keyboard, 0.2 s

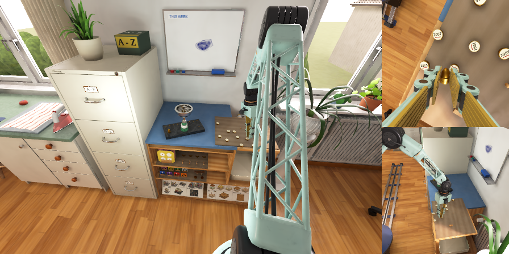R 420 748 872, 15 98 -13, -25 17 95, 19. Base. Camera 816, 0 62 79, 100 0 0

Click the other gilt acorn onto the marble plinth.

> a51 r1 w24 k3 e6 j8 x10
